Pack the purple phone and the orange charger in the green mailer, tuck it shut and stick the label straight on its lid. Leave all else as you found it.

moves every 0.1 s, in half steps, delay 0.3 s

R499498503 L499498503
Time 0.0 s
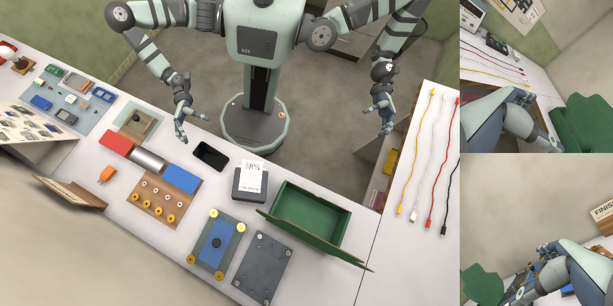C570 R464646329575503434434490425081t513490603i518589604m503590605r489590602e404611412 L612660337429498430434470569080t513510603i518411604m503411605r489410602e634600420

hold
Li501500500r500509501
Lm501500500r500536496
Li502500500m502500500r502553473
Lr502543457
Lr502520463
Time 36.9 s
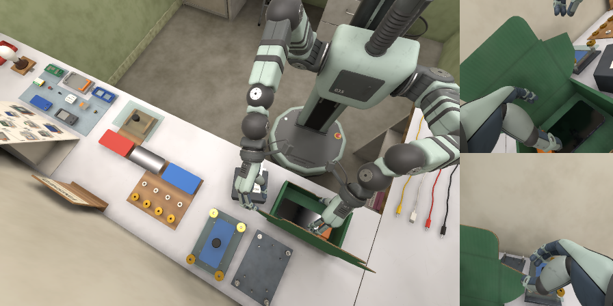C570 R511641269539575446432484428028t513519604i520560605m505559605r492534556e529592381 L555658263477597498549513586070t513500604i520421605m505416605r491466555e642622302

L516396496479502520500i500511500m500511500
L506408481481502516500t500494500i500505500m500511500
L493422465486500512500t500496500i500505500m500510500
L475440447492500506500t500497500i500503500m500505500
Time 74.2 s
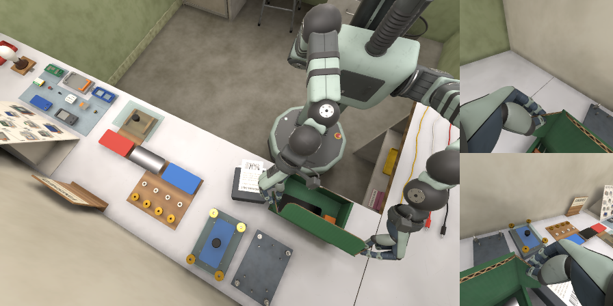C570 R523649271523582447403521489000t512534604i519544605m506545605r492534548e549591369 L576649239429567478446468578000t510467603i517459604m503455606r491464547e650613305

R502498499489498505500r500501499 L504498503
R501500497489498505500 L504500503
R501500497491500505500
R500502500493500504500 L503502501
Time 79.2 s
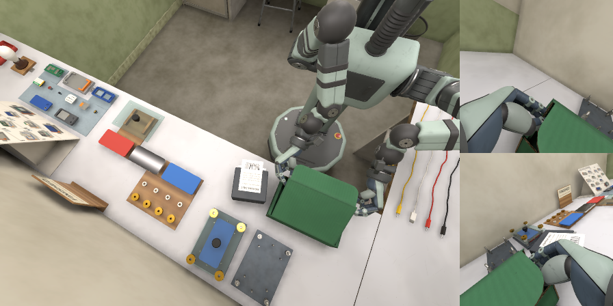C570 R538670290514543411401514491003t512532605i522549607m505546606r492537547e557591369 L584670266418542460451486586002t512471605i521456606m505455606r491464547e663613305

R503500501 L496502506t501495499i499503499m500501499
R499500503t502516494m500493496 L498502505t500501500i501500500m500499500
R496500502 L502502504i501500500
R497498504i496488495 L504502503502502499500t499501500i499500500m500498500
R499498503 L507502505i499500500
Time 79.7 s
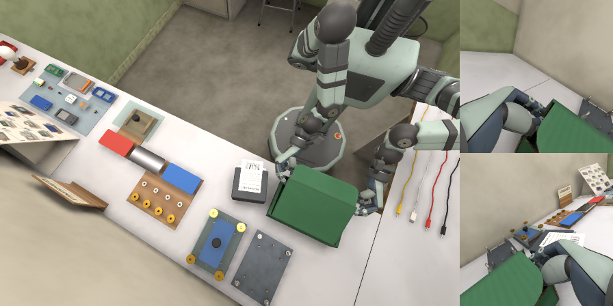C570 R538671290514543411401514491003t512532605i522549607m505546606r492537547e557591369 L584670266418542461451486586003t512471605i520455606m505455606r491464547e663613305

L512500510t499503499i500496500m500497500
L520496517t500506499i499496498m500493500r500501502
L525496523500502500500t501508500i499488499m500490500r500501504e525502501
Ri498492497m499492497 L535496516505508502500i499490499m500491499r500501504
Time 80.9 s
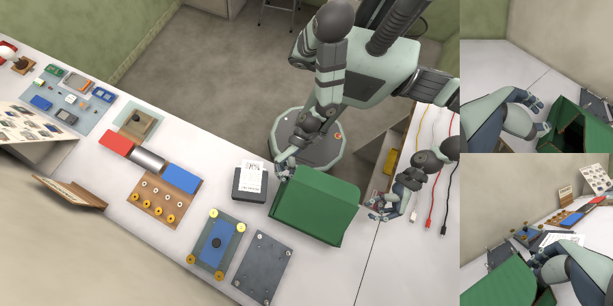C570 R538670291515543411401514490001t512532605i520545605m506546606r492537547e556590370 L597669263410542489473465590028t513481605i520441605m505440605r491466555e698629309

Rt503517493 L454506436524528508500t500512500i500489500m500489500
L452508437524528508500t500512500i500489500m500489500
Rt502513495i499495498m499495497 L449506440522526507500t500512500i499490500m500489500
Rt500505499i500498499m500498499 L446506465517522507500t500510498i499492499m500489499
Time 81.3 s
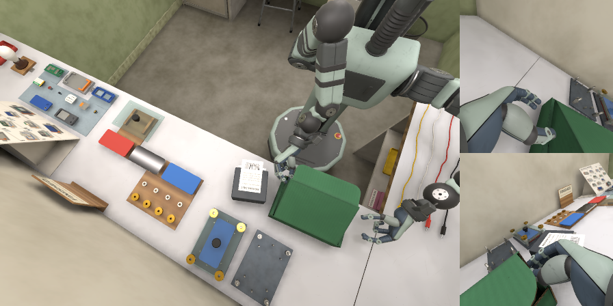C570 R538670291515543411401514490001t512531605i520545605m506545606r492537547e556590370 L589670250408536515494450586055t512494605i520427606m505427606r491466555e688631303

Rt499500500i500501500m500501500 L442506491513516504500i500493499
Rt500499500 L446508514508510503500t500504499m500496500
R500500504i500501500m500502500 L455508527504504503500
R502500508i500501500m500502500 L474510529503502501500
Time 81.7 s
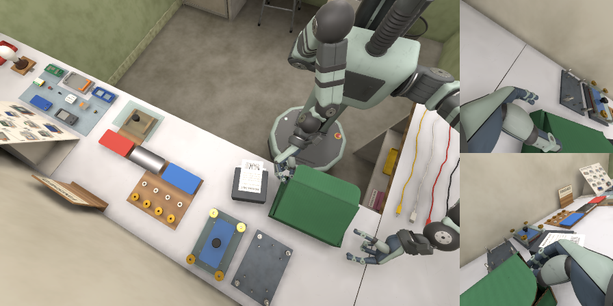C570 R537671290515543411401514490002t513530605i520545605m506545605r492537547e556590370 L578672241411527536513438577080t512508604i520414605m505413605r491466555e671634296

R503498514t500498500i500503500m500504500 L492506520
R505496527t500494499i500507499m500507500r500499502 L501504511500500500500
R501492538501498502500t500492500i500510500m500509500r500498505
R489486539505492509500t500493499m500508500r500498506
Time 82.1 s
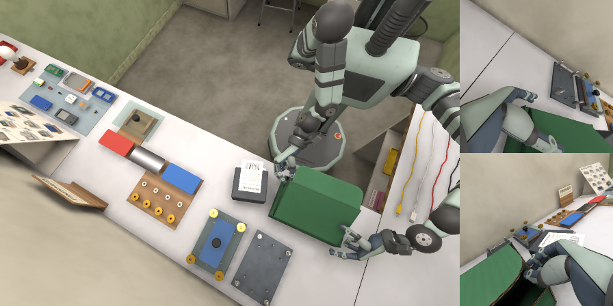C570 R538671291515543411402514490006t513529605i520547606m506547605r492537547e556590370 L570674245412525541516435574080t514511603i520412605m505410605r491466555e668635296

R475478535505486515500t500496500m499505500r500499505 Lt496499500
R471468531506480521500r500499503
R476462523510478524500r500499502
R492454511511476526500t500497500i500504500m500503500e434490569 Lt495499500
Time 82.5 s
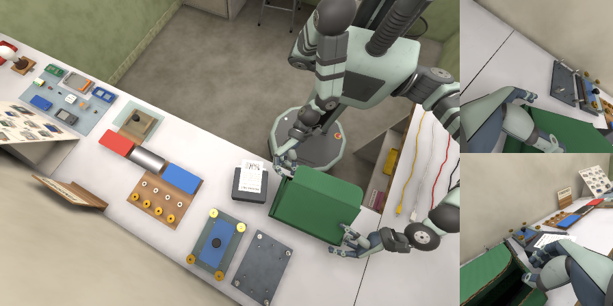C570 R537669298517546413401510486023t513521605i520557605m506557605r492534552e553586377 L571674246412525541516435574080t515511603i520412605m505410605r491466555e669635296

R508452503512474528500t500494500i500507500m500507500r500500501e431500562
R517450498510474529500t500491500i500509500m500509500e426510553 Lt495498500
R519452497509476527500e431518544 Lt495498500
R523452493511476526500e438522532 Lt494498500
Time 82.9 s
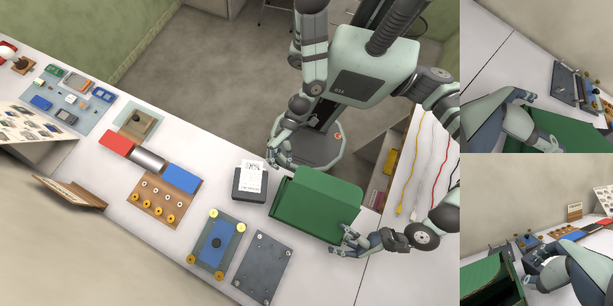C570 R534660302522555419405494470028t512519605i520559605m505560605r492533555e539584392 L571674246412525541516435574080t515511603i520412605m505410605r491466555e669635296

R529456487512474528500e450522516
R540464477510474529500e467518492 Lt494497500
R553472467510474529500e482516469
R565480456511476526500e492516444
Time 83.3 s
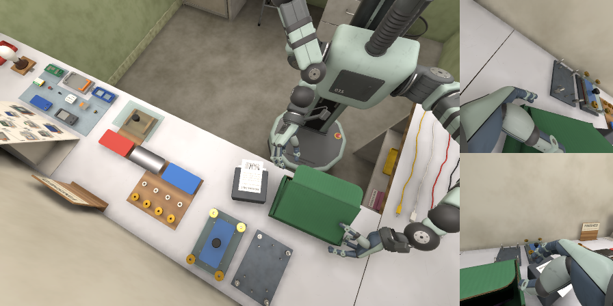C570 R537652301524563427413480454043t512512605i520567605m505567606r492534555e529587399 L570674246412525541516435574080t514511603i520412605m505410605r491466555e668635296

R574486447511476526500e512510431 Lt495496500
R582488440509474527500e536500430 Lt495495500
R585488439509474527500e555496436 Lt495495500
R584490439509476527500
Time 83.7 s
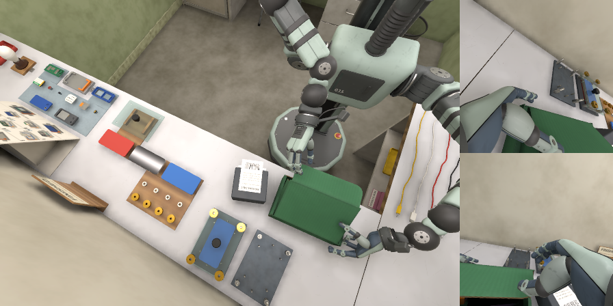C570 R550645293523575438431467435044t512511605i520567605m505568605r492534555e525591390 L570674246412525541516435574080t512510603i520412605m505410605r491466555e668635296

R578492442508476525500 Lt496497500
R561492456507482519500
R538494474504488512500
R519496488501494506500 Lt495498500
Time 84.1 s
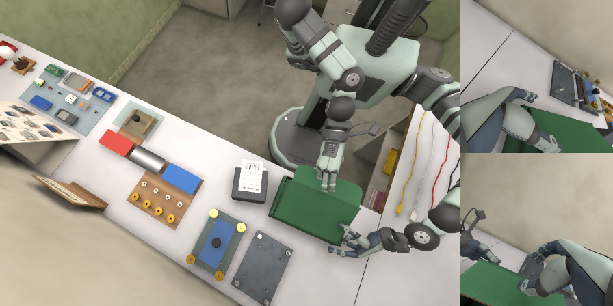C570 R567644280518583447452461422044t512511605i520567605m505568605r492534555e538590377 L570674246412525541516435574080t512507603i520412605m505410605r491466555e668635296

Lt498499500
hold
Lt500500499
Lt498499500
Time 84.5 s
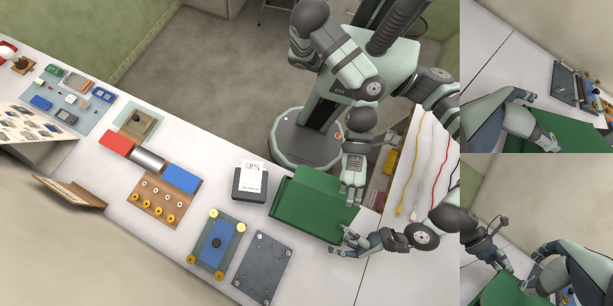C570 R575643274515586451461460417044t512511605i520567605m505568605r492534555e543590374 L571674246412525541516435574080t512507603i520412605m505410605r491466555e669635296

Lt499499500
L499498503t501500500
R497498504 Lt497499500
L497498504
Lt500500499
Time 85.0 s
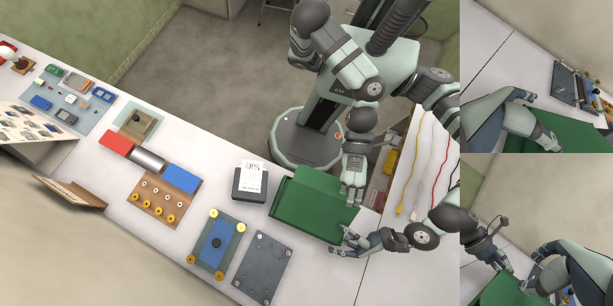C570 R575643274515586451461460417044t512511605i520567605m505568605r492534555e543590374 L571674246412525541516435574080t513507603i520412605m505410605r491466555e669635296

Lt497499500
L499498503
Lt497499500
Lt498500500
Lt501500500
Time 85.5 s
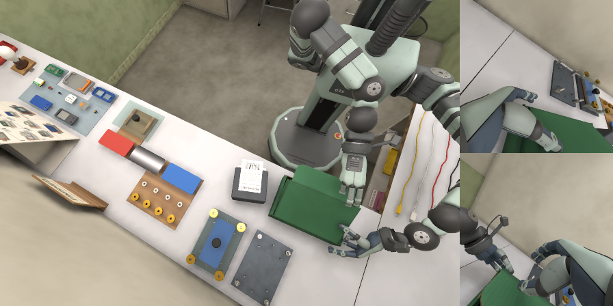C570 R574643274515586451461459417044t512511605i520567605m505568605r492534555e543590374 L570674246412525541516435574080t513506603i520412605m505410605r491466555e668635296

Lt498500500
Lt498498501i500502501m500502500
R504502503 Lt499499502i500501501m500501500
R509508504500498500500 L500498504t501501501i500502500m500504500
R514518506 Lt498501500m500503500
R519524506500498500500 L499498507
R521528505
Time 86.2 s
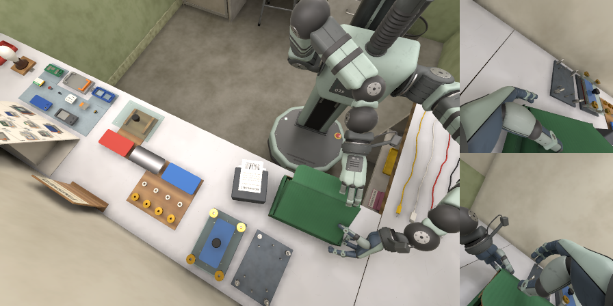C570 R575643274515586451461459417044t512511605i520567605m505568605r492534555e543590374 L570674246412525541516435574080t513506604i520413605m505411605r491466555e668635296

R519530506498498501500 L501500506
R513538503 L501500506
R505546502 Lt497501499
R499542498498500501500
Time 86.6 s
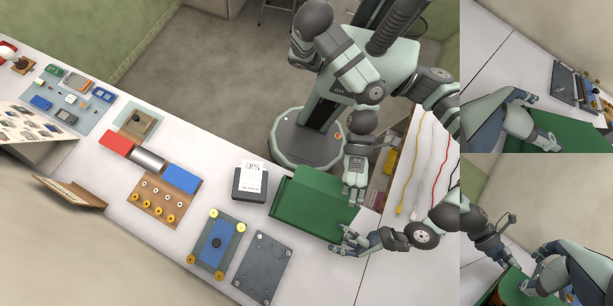C570 R578648275515586451462460417044t512511605i520567605m505568605r492534555e545591372 L571674246412525541516435574078t513507604i520418606m505414605r491466555e669635296

R495530494495500503500 Lt500501500
R492524488
R490520485496500502500 Lt502500501
R489518483
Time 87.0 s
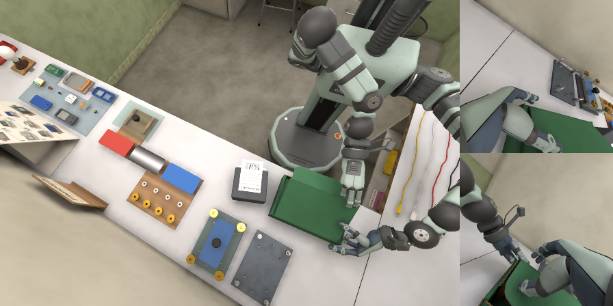C570 R580657274515585450463458417044t513511605i520567605m505568605r492534555e547593367 L571674247412525541516435574079t511507604i520418606m505414605r491466555e669635296

R489516483t499503500i500498500m500498500
R490514485494500501500t499506500i500495500m500495500
R491512487488500504500i500495500m500495500 Lm499502500
R494512492484500508500t499500500i500495500m500495500
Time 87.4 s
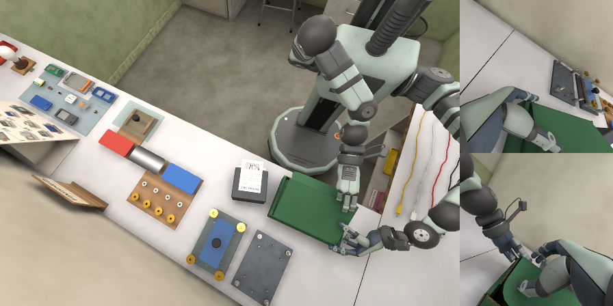C570 R579661272514585449464456418046t514509605i520567605m505568605r492534555e547595364 L571674247412525541516435575080t512508604i520418606m506413605r491466555e669635296

R496512497479500511500t499507499i500498499m500498499
R499518503478500509500r500500499 Lm498504500
R501524506478500509500r500500498 Lm498505501
R502526508480502510500 Lm498506501
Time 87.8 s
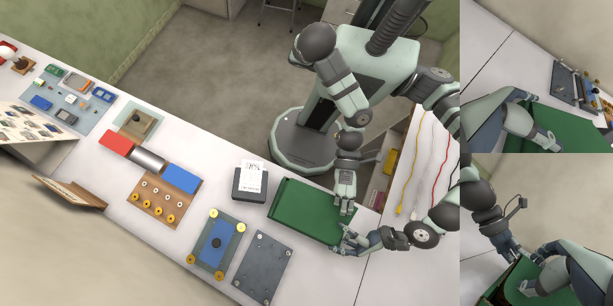C570 R577664269511581442466448422041t514508605i520561605m505562605r492534555e549598361 L571674247412525540516436575080t513507604i520418606m506411605r491466555e669635296

R503526510484500508500r500500499 Lm497507501
R503526510488500504500
R501524511 Lm497507500
R501516511507500496500t499506500i500501500m500501500r500500501 Lm497507500
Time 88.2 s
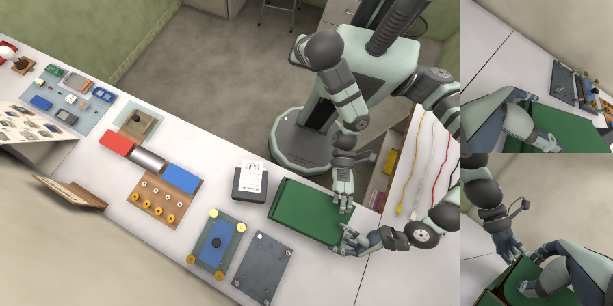C570 R578668270506572431469436430039t514509604i520561605m505561605r492534553e554601356 L571674246412525540516436575080t513507604i520418606m506411605r491466555e669635296

R501506511520500490500t499504500i500504501m500504501r500500502 Lm497508500
R502498513527502486500t499501500i500506501m500505501e463486519 Lm498507501
R505498513532500484500i500504500r500500502
R505496511532500484500t500496500i500505500m500506500r500500502
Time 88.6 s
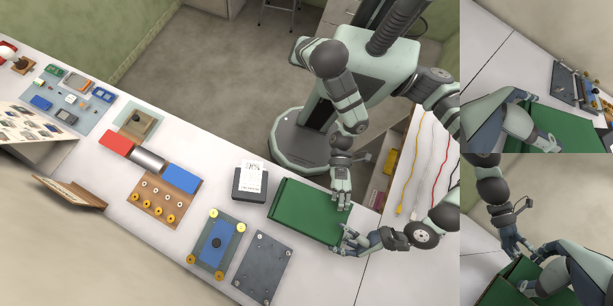C570 R579672272507573432469437429038t513511604i520562605m505562605r492534553e553602356 L571674246412525540516436575079t513507604i520418606m505413605r491466555e669635296

R505496511530500485500t500493500i500507500m500508500
R505496509524498490500m500507499 Lm500503500
R502496508514498493500i500504500 Lm500502500
R499496507507500496500 Lm500501500
